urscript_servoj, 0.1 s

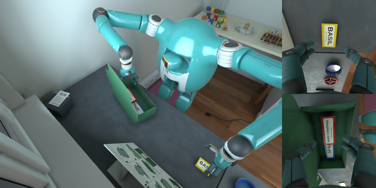R joints 100 72 -88 130 93 -75 -82, 357 -184 138, 1 0 -100, -94 33 -1, 68, tips 0 -43 146, 12 42 147, -12 42 147. L joints 103 88 -113 97 104 -61 20, 445 437 87, 0 0 -100, -100 5 0, 78, tips 0 48 145, 12 -47 147, -12 -47 146. Torso joints 469. Base. Camera 817 300 838, -50 -41 -77, -64 77 1
servoj([1.7524, 1.2578, -1.5343, 2.2706, 1.6255, -1.3034, -1.4373]) # right
rq_move(117) # right
set_thumb([0.000, -0.043, 0.146]) # right
set_index([0.012, 0.042, 0.147]) # right
set_middle([-0.012, 0.042, 0.147]) # right
servoj([1.7931, 1.5394, -1.9701, 1.6953, 1.8208, -1.0646, 0.3465]) # left
rq_move(97) # left
set_thumb([0.000, 0.048, 0.145]) # left
set_index([0.012, -0.047, 0.147]) # left
set_middle([-0.012, -0.047, 0.146]) # left
set_torso([0.469])
set_base([0.000, 0.000, 0.0000])

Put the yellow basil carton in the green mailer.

servoj([1.7520, 1.2562, -1.5348, 2.2686, 1.6252, -1.3033, -1.4381]) # right
rq_move(116) # right
set_thumb([0.000, -0.044, 0.146]) # right
servoj([1.7287, 1.5030, -1.9743, 1.6758, 1.8039, -0.9981, 0.3627]) # left
set_middle([-0.012, -0.048, 0.146]) # left
